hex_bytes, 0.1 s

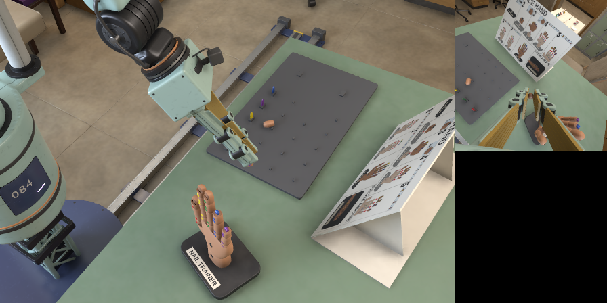R 1 746 603, 54 83 -17, -1 -19 -98, 15. Base. Camera 968, -4 78 63, 100 5 0

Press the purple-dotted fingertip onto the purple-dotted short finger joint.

8038A37D77947E5876F5B800800800
